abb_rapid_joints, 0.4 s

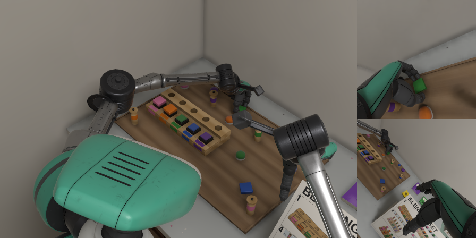R joints 144 49 -73 108 -74 96 -138, 418 -112 360, 0 -1 -100, 91 42 0, 96, tips 15 -12 123, 21 106 124, 4 106 125, -13 107 122, -28 104 102. L joints 119 47 -114 68 74 -56 56, 721 372 24, 0 0 -100, -90 -43 0, 38, tips 15 -20 125, 24 -73 125, 6 -74 125, -10 -40 67, -21 -39 60. Torso joints 141. Base. Camera -60 -443 1009, 40 61 -68, 83 -56 -2
T_ROB_R: MoveAbsJ [144.4,49.2,-72.9,108.0,-73.5,96.0,-138.0], vmax, fine, tool0;
T_ROB_R: g_MoveTo 96.0;
T_ROB_R: Set_thumb [14.9,-12.0,123.1];
T_ROB_R: Set_index [21.1,105.6,124.2];
T_ROB_R: Set_middle [3.9,106.3,125.3];
T_ROB_R: Set_ring [-12.5,106.7,121.6];
T_ROB_R: Set_little [-28.1,104.4,102.2];
T_ROB_L: MoveAbsJ [118.7,46.8,-113.6,68.0,73.6,-56.2,55.6], vmax, fine, tool0;
T_ROB_L: g_MoveTo 38.2;
T_ROB_L: Set_thumb [15.0,-19.9,124.6];
T_ROB_L: Set_index [23.6,-72.6,125.4];
T_ROB_L: Set_middle [6.4,-73.6,125.4];
T_ROB_L: Set_ring [-10.0,-39.9,66.5];
T_ROB_L: Set_little [-21.3,-39.1,59.6];
Set_torso [141.0];
Set_base [0.0,0.0,0.0];

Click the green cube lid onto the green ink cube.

T_ROB_L: MoveAbsJ [118.6,46.8,-113.6,68.0,73.6,-56.2,55.7], vmax, fine, tool0;
T_ROB_L: g_MoveTo 29.6;
T_ROB_L: Set_thumb [15.0,-25.9,124.6];
T_ROB_L: Set_index [23.6,-67.9,125.5];
T_ROB_L: Set_middle [6.3,-68.6,125.5];
T_ROB_L: Set_ring [-10.0,-39.9,66.6];
T_ROB_L: Set_little [-21.0,-39.2,60.0];
Set_base [-0.1,0.0,0.0];
